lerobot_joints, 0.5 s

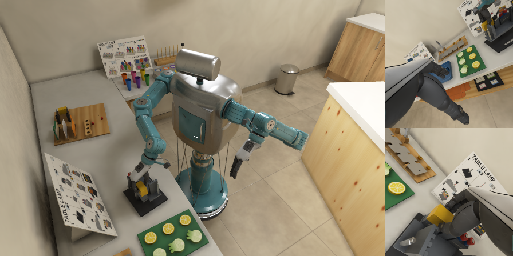R joints 97 -14 -89 53 51 -83 80, 604 90 164, 1 -2 -100, 98 -21 1, 25, tips 15 25 124, 24 65 125, 7 66 125. L joints 133 110 -82 136 95 -93 27, 309 420 302, 0 0 -100, -100 0 0, 96, tips 15 12 123, 21 -106 124, 4 -106 125. Torso joints 285. Base. Camera 992 698 1129, -59 -47 -66, -65 76 3
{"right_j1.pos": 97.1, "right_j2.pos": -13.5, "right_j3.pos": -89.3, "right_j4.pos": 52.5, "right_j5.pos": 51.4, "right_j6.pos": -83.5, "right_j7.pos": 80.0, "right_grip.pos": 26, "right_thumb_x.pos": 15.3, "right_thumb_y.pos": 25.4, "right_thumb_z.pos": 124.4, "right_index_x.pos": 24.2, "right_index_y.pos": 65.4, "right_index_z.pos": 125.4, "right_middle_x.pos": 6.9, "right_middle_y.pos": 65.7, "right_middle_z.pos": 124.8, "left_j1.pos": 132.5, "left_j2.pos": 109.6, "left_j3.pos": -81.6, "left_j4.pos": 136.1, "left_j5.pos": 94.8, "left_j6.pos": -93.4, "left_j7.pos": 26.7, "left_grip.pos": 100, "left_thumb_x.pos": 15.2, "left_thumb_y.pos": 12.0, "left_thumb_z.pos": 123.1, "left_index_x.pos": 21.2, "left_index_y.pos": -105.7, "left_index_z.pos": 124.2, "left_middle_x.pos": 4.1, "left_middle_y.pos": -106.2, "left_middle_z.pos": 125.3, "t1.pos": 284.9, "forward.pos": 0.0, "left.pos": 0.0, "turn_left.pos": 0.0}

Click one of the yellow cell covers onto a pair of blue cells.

{"right_j1.pos": 97.8, "right_j2.pos": -13.4, "right_j3.pos": -88.6, "right_j4.pos": 52.7, "right_j5.pos": 51.8, "right_j6.pos": -84.2, "right_j7.pos": 79.5, "right_grip.pos": 11, "right_thumb_x.pos": 17.9, "right_thumb_y.pos": 49.6, "right_thumb_z.pos": 116.6, "right_index_x.pos": 22.2, "right_index_y.pos": 52.2, "right_index_z.pos": 121.6, "right_middle_x.pos": 6.2, "right_middle_y.pos": 54.8, "right_middle_z.pos": 121.2, "left_j1.pos": 132.5, "left_j2.pos": 109.6, "left_j3.pos": -81.6, "left_j4.pos": 136.1, "left_j5.pos": 94.8, "left_j6.pos": -93.4, "left_j7.pos": 26.7, "left_grip.pos": 100, "left_thumb_x.pos": 15.2, "left_thumb_y.pos": 12.0, "left_thumb_z.pos": 123.1, "left_index_x.pos": 21.2, "left_index_y.pos": -105.7, "left_index_z.pos": 124.2, "left_middle_x.pos": 4.1, "left_middle_y.pos": -106.2, "left_middle_z.pos": 125.3, "t1.pos": 284.9, "forward.pos": 0.0, "left.pos": 0.1, "turn_left.pos": 0.0}
